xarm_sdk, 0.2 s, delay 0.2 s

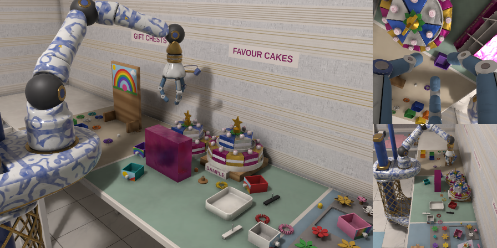R 536 -61 1014, 0 0 -100, -100 -10 0, 42, tips 0 -29 146, 26 15 147, -25 15 147. Base. Camera -321 -969 1391, 67 65 -36, 70 -71 2
arm.set_servo_cartesian([535.5, -60.7, 1014.5, 179.8, 0.0, -84.5])
arm.set_gripper_position(253)
arm.move_thumb(0.0, -29.0, 146.3)
arm.move_index(25.6, 14.8, 146.6)
arm.move_middle(-24.8, 14.8, 146.6)
base.move(0.0, 0.0, 0.0)

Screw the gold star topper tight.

finish()
